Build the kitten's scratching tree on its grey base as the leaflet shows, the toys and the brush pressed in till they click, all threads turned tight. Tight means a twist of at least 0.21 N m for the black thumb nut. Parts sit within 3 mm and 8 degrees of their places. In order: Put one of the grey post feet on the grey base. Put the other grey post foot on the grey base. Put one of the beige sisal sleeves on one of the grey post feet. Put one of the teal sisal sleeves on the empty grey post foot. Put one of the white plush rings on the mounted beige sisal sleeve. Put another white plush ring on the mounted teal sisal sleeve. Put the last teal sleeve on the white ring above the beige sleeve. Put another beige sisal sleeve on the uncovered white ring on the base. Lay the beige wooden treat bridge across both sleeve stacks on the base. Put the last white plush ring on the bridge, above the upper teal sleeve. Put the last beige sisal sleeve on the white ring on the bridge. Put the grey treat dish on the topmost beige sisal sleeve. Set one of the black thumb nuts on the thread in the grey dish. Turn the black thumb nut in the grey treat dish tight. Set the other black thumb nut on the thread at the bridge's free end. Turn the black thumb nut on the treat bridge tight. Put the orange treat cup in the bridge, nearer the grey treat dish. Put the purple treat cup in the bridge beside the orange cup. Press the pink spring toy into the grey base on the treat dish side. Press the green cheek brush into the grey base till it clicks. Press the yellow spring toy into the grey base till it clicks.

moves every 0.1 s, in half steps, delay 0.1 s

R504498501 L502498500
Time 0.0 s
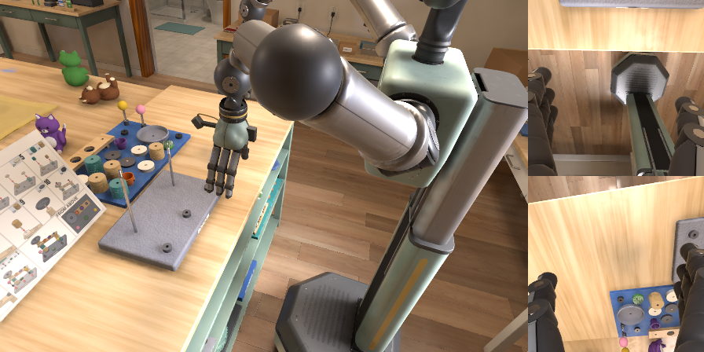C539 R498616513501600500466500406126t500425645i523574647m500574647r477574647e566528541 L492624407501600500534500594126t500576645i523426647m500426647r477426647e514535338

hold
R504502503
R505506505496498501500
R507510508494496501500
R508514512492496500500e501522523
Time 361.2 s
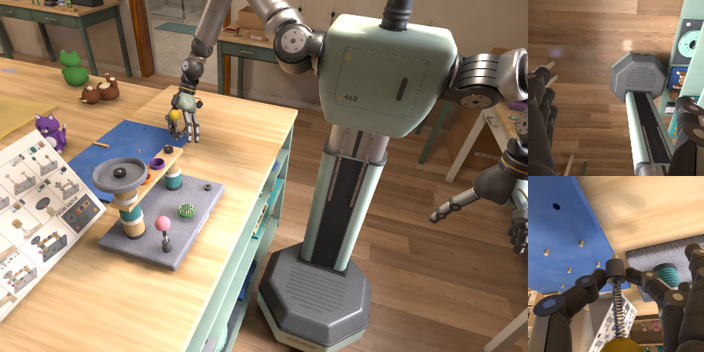C539 R434663508477588458588501453016t500482644i523577645m500516646r477578645e483530542 L616617363500600501405500532126t500576645i523426647m500426647r477426647e684528386

R559498451500462500500
R560498447500462500500
R561498443500462500500
R561500441500464500500
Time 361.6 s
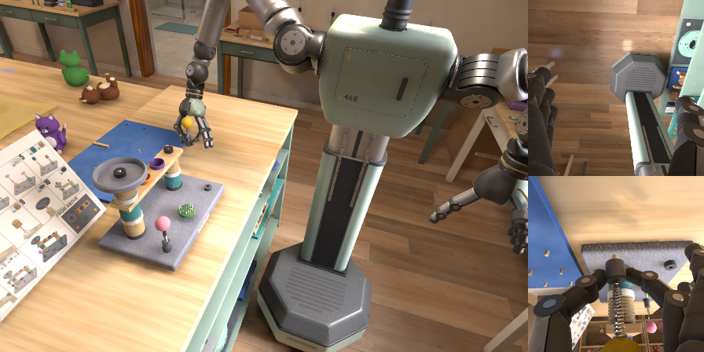C539 R447663496490588453598500481016t500482644i523578645m500516646r477578645e480528538 L616617363500600501405500532126t500576645i523426647m500426647r477426647e684528386

R563504435500462500500
R563504432498462500500
R561506423498462500500
R555512415500464500500
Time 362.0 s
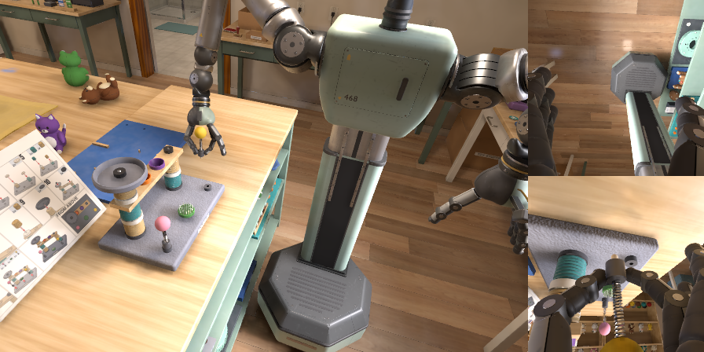C539 R461664482504587452600500509016t500482644i523578645m500516646r477578645e475528533 L616617363500600501405500532126t500576645i523426647m500426647r477426647e684528386

R540520406500468500500
R524526407500470500500
R507532428500478500500
R498534453500486500500
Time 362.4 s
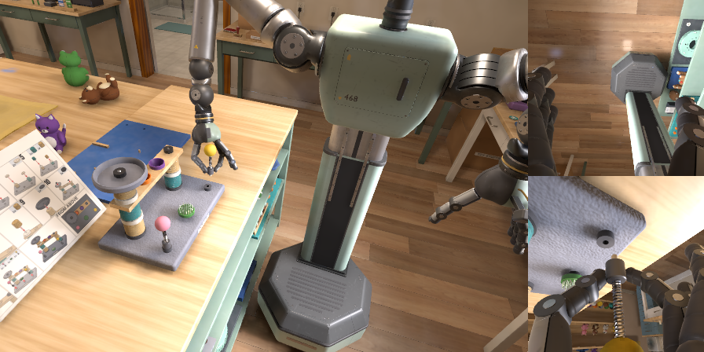C539 R469669462516587454594500533016t500482644i523578645m500516646r477578645e464536527 L616617363500600501405500532126t500576645i523426647m500426647r477426647e684528386

R497522477500492500500
hold
hold
hold
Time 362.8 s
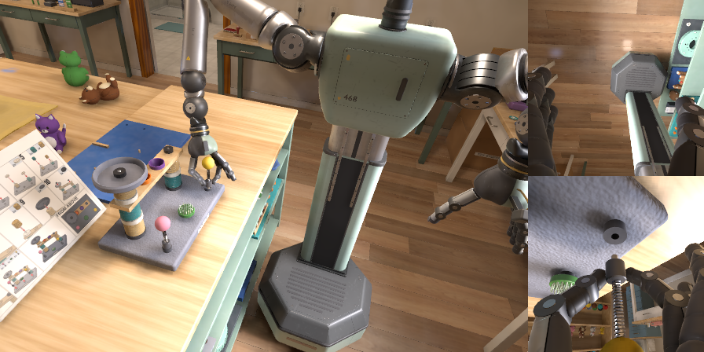C539 R468674456519587456592500540016t500482644i523578645m500516646r477578645e459543524 L616617363500600501405500532126t500576645i523426647m500426647r477426647e685528386

R496502520500500498500
R488506536
R491510531500500498500
R497512516
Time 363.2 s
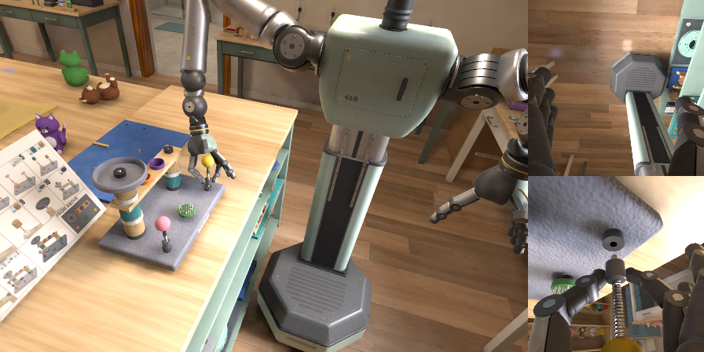C539 R467674459520587456592499540016t500482644i523578645m500516646r477578645e459542524 L616617363500600501405500532126t500576645i523426647m500426647r477426647e685528386

R501514504
R502512500
Rt500512495m500480491
R501508504t500515494m500477489
